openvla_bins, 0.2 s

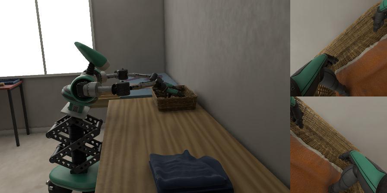R 244 45 2145, 28 93 24, 95 -30 3, 94, tips 15 -7 124, 21 101 126, 4 103 125, -13 104 122, -27 99 105. L 228 -6 2353, 28 93 24, -96 27 5, 96, tips 15 9 124, 21 -103 125, 4 -103 125, -13 -103 122, -27 -100 105. Base. Camera 1393, -4 -97 -24

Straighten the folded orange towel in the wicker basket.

123 128 128 128 128 128 246 128 129 128 128 128 128 128 128 128 128 128 128 128 128 128 123 128 128 128 128 128 255 128 128 128 128 128 128 128 128 128 128 128 128 128 128 128 128 128 128
